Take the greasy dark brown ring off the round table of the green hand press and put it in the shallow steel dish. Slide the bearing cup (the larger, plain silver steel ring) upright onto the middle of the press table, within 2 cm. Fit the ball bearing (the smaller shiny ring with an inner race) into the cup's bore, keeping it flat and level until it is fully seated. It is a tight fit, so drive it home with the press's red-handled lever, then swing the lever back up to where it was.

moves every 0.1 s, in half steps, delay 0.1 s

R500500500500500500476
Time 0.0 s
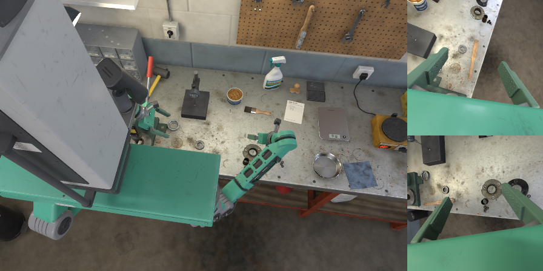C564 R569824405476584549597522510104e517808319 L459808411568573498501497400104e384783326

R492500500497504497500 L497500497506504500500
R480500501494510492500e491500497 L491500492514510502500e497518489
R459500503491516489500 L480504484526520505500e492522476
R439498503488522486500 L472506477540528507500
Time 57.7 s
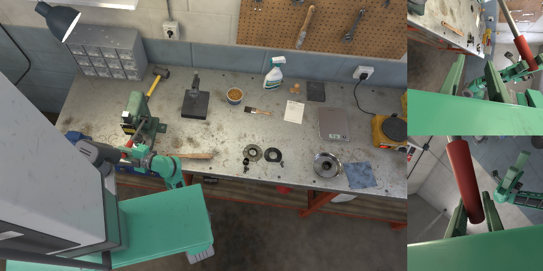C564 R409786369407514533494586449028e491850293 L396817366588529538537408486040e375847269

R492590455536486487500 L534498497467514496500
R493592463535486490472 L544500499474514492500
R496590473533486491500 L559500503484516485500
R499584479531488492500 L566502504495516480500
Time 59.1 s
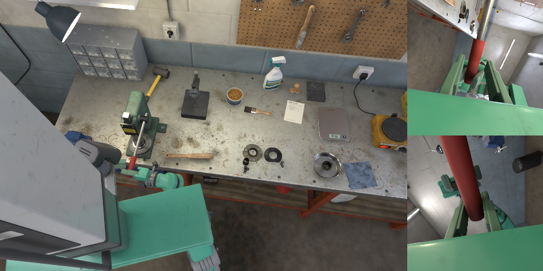C564 R407818357404514523513599492026e505847263 L415817367597523512522403504040e373847278

R499522498507496497500 L535526503508500498500
R499530498510496497500 L551536504510500497500
R499530498510496497500e504492489 L554536507513500498460
R500532500510496497500e504492489 L548534508513500498500
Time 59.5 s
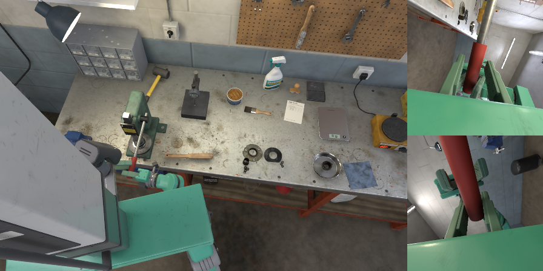C564 R407822357404514522514599497026e505846262 L421821367597521513521402500040e375848275

R501532502510498497500 L534532506511500499500
R501534502510500497500 L518530505511500499500
R501534502510500497500 L507528505513500498500
R500542504514500498500 L503532505517500498500
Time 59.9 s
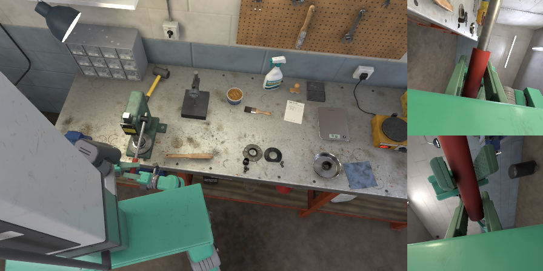C564 R407829357404514523515599506026e506845260 L429829369597519515520403490028e376848271

R502552508519500498500 L501542506519500498500
R502564513522500496500 L501554511521500499500
R502568514522500496500 L502558513523498498500
R502568517522500496500 L501558515523498498500
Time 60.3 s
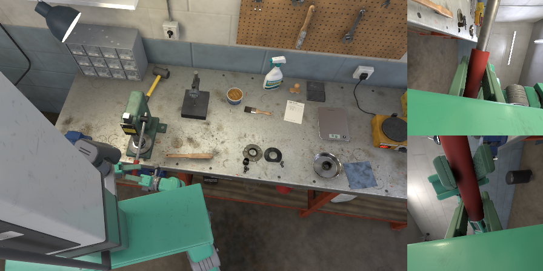C564 R407838358404511524516597519026e507844258 L429835370598515517518405477026e376849269

R503568521522500496500 L502560519523500498500
R502568523523500493500 L501562521524500499500
R503568525523502493500 L502562523524498499500
R503566530524502495500 L502562528522498500500
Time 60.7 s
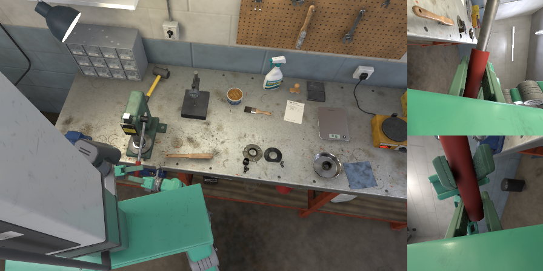C564 R408849362404509525518592534026e505846258 L430844373598509519516409461026e376850268

R504566531524502495500 L503564530522498500500
R505564533523502493500 L504562531522498500500
R505560533522502494500 L504558531521498501500
R504554531518500496500 L504554531518498500500
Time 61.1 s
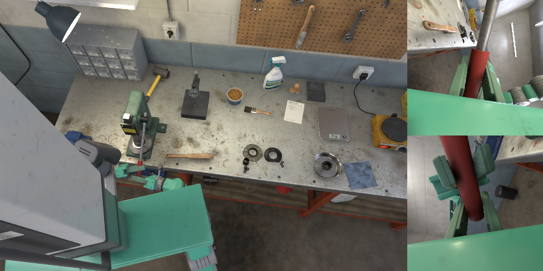C564 R408859367404507527520586548026e503848261 L430852377598504520514416448026e376851270

R503548530516500497500 L503548530516498501500
R503544530515502495500 L503546530514498502500
R503542530515502495500 L503544530514498502500
R504542531515502495500 L504544531514498502500
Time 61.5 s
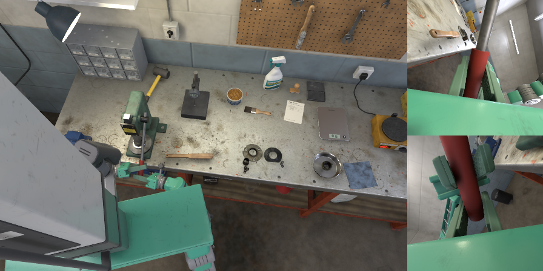C564 R409865371404505527520580556026e501849265 L431857380598500520513421440026e376851274

R504542531515502495500 L504544531514498502500
R504540531513502496500 L504542531514498502500
R503538530513502496500 L504540531512498501500
R502530523
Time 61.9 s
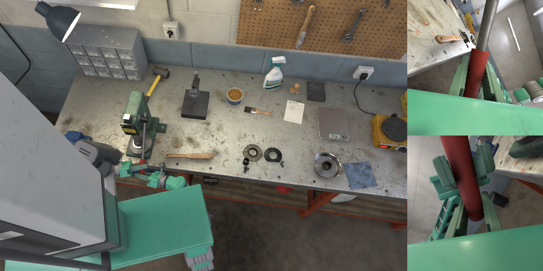C564 R409870374404503528521575563026e499851269 L431860383598497520512427433026e376851278

R501528521 L502532523
hold
hold
hold
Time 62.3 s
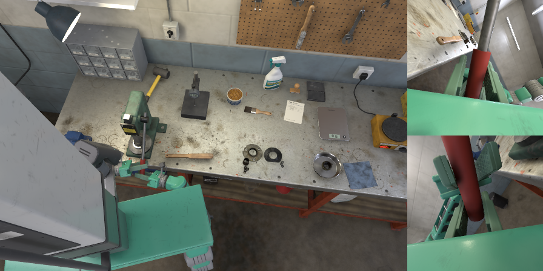C564 R409870374404503528521574564026e498851269 L431861384598497520511427432033e376851279

hold
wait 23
R501518511497502495510 L504516509498498505517
R499502498489502496500 L503502496490498507500
R497478479479502499500 L499482480478498506500
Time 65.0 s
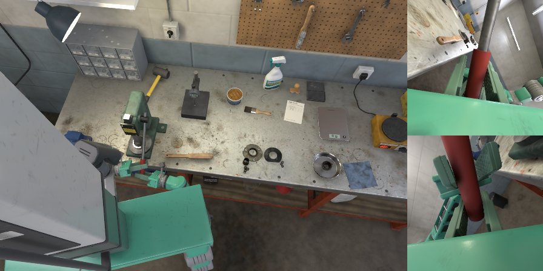C564 R409870374404504528521575563026e499851269 L431861384598497520511427433030e376851278

R495450462472502502500 L496460469471498505500
R494424452465500506503 L493436459467500505500
R492408446461498507500 L493434457462500505500
R490400452459498507500 L493428461460500504500
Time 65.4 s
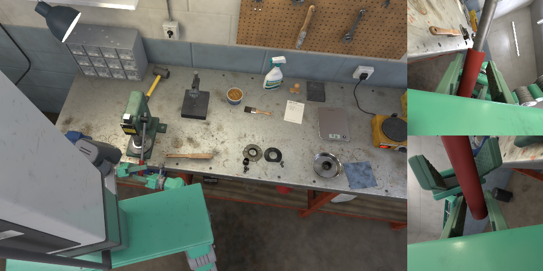C564 R409862368404509528522585548039e503848262 L430853378598505520516416448049e376851271

R492398460459500507500 L489426468461500506500
R493394468461500506500 L475422470462502505500
R494392474461500507500 L460418473461502503500
R494390483461500507500 L448412479460500504500
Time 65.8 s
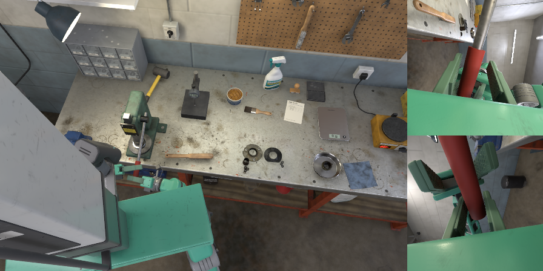C564 R408843359404513525518596522031e506845258 L427838371597514518519405474050e376850268

R496390491461502507500 L441410484461500506540
R496388502461506507500 L429416490467500505500
R498388510462510509500 L421428492475502503500
R500392518463514511500 L420442494483502502500
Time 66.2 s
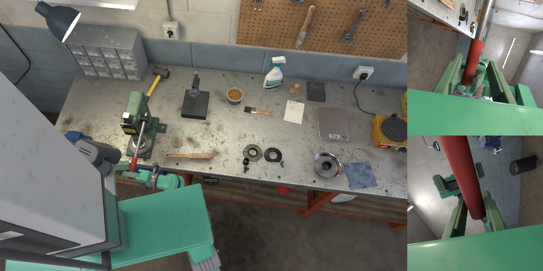C564 R407824356404515522515599498031e505845262 L417821367597521514522402498050e374847276

R501394526464514513500 L425452496487502502500
R501396535464514513500 L436464500491500500500
R503400543466514512500 L447472501494500501500
R503406552464516513500 L463482502496500500500
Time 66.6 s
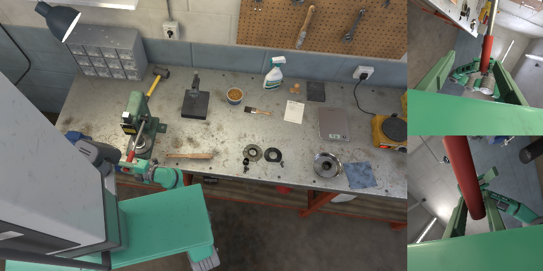C564 R408801360405515527505594468031e500847273 L400809365596524511523403510082e369844284

R506412559464516513500 L476488501
R507418565465516515500
R509422569467516514500
R511426574465514515500
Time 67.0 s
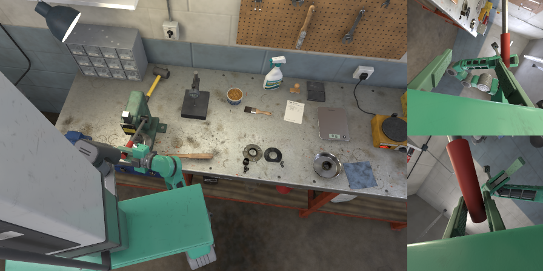C564 R409786369406514532495585447031e491846292 L395806365596524510523403513090e366842287

R513430583465514515500
R512436590465516515500
R514444593465516515500
R515450595466516516500
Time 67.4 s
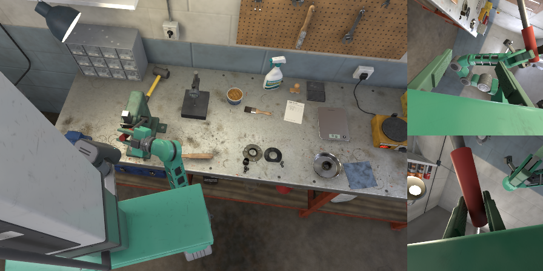C564 R411770385408513538480566427031e485840311 L395806365596524510523403512090e366843287

R515454600466516516500 L499500503
R516462603467516518500
R518468607467516518500
R519478609468516517500
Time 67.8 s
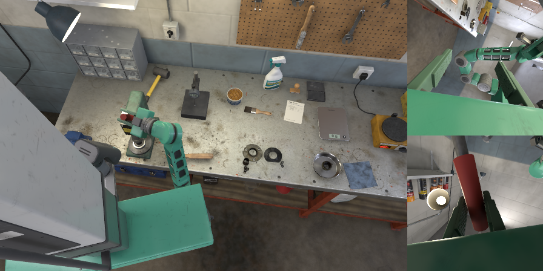C564 R414760403411513543466543417031e483832326 L394806365596524510523403512090e366843287

R519486613468518517500
R520496615468518517500
R519504617467518520500
R521514617467516520500
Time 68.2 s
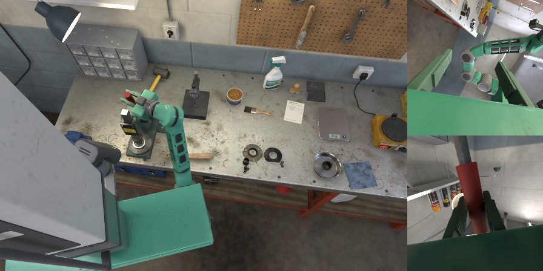C564 R417756424414512550453518414031e482824337 L394806365596524510523403512090e366843287

R521522617470516521500
R521534618470518521500
R521544618470518521500
R522552616468518522500
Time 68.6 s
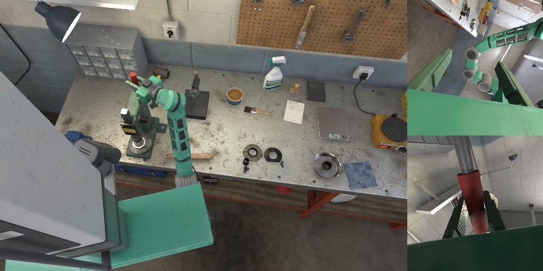C564 R420759446418511556443492418031e483819344 L394806365596524510523403512090e366843287

R522558611470518521500
R521566608471516523500
R519574604472516525503
R519582595472518525500
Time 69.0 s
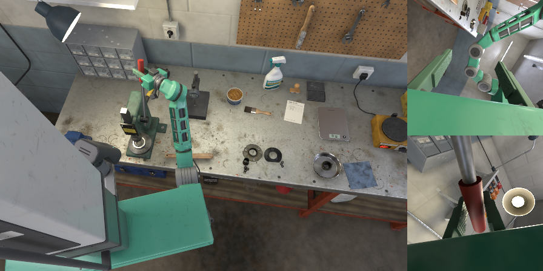C564 R423768467422511562439466429031e483815350 L394806365596524510523403512090e366843287

R517586587474518524500
R516588574473516522500
R512582561476512520500e500488509 Le500502500
R510566544482510518500
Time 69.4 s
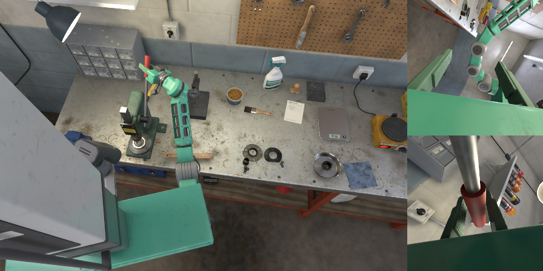C564 R426783484427510568440443444035e483813354 L395806365596524510523403512090e366843287

R509550527488506512500
R507530514494504505500
R505518506496502502497
hold
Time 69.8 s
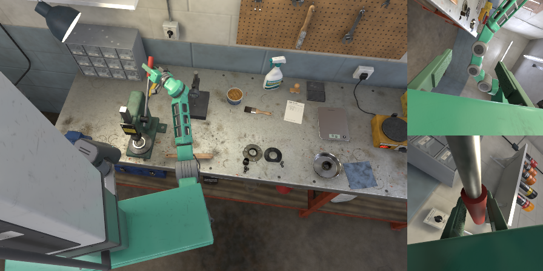C564 R427792490429509570444432453035e483811356 L394806366596524510523403512090e366843287

hold
hold
hold
hold
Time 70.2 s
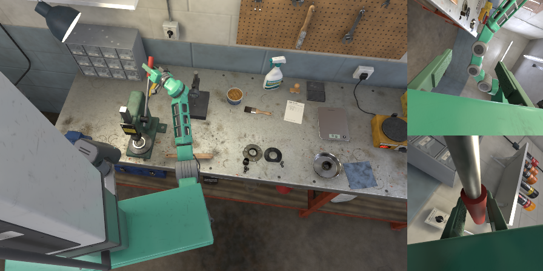C564 R427792490430509570444432453035e483811355 L394806366596524510523403512090e366843287

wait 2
R511512495499500498530
R520510486
R533508475
R544506463499500498540
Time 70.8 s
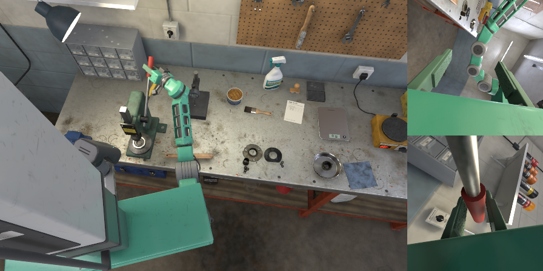C564 R428792489430510570444432453034e484812355 L394806366596524510523403512090e366843287

R560504449499500498540
R572500432500500500540
R575494424502500499540
R573494421502500499538
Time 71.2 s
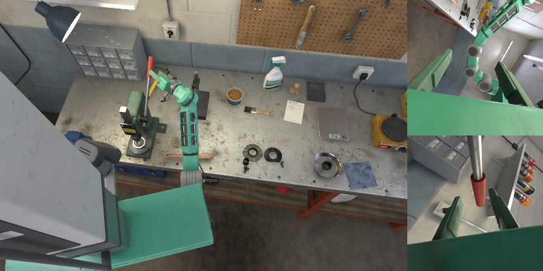C564 R440792477430510571443432454057e488820347 L395806365597524510523403512090e366843287

R566496426
R558498436
R545498454500498500500
R530498470
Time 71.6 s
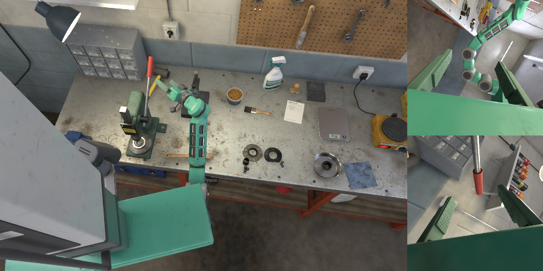C564 R453791463430510571443432454090e493827335 L395806365596524510523403512090e366843287

R515500484
hold
hold
hold
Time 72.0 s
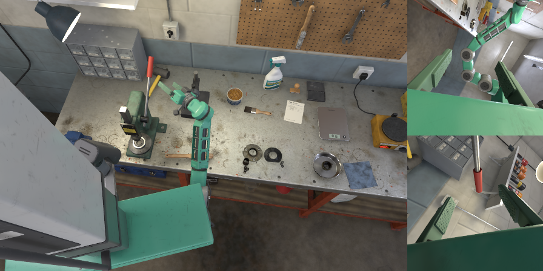C564 R456791460430510571443432453090e494829332 L394806365596524510523403512090e366843287

hold
hold
hold
hold
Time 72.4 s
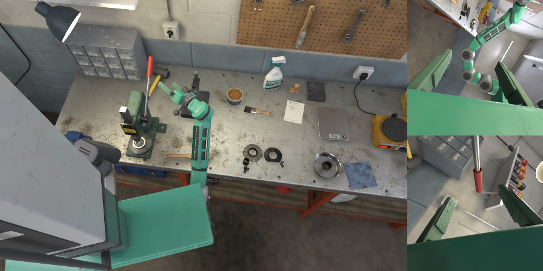C564 R456791460430510570443432453090e494829333 L395806365596524510523403512090e366843287

hold
hold
hold
hold
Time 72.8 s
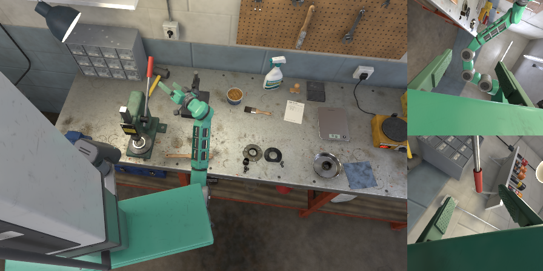C564 R456791460430510570443432453090e494829333 L395806365596524510523403512090e366843287

done
